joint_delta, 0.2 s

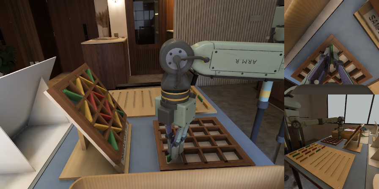R joints -51 96 87 76 85 95 128, 816 133 45, -1 0 -100, 45 -89 0, 6. Torso joints 590. Base. Camera 1001 452 354, -28 -88 -38, -94 33 -5

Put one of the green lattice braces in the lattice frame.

R499496503502503496499494 B500500500
